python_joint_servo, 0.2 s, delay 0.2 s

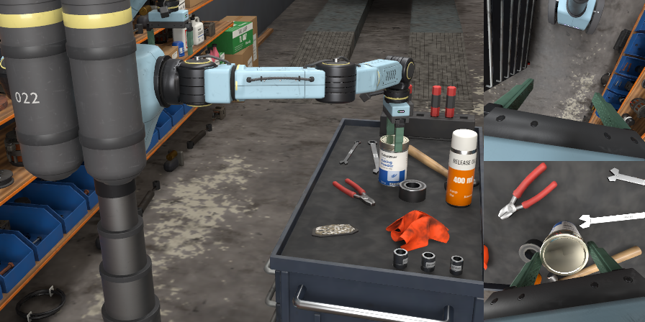R joints 84 84 -92 62 -87 83 -127, 347 -693 1030, -1 0 -100, 96 27 -1, 84. L joints 114 7 -92 74 112 -97 68, 453 -12 1250, 0 0 -100, 0 100 0, 110. Torso joints 382. Camera -1416 -724 1709, 89 24 -39, 24 -97 -4
right.servo_j([1.474, 1.460, -1.609, 1.083, -1.521, 1.453, -2.219])
right.gripper.move(0.084)
left.servo_j([1.984, 0.124, -1.607, 1.289, 1.963, -1.697, 1.185])
left.gripper.move(0.110)
torso.move(0.382)

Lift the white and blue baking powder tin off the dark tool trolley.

right.servo_j([1.500, 1.469, -1.587, 1.098, -1.541, 1.495, -2.212])
right.gripper.move(0.074)
left.servo_j([1.954, 0.148, -1.587, 1.376, 1.973, -1.599, 1.352])
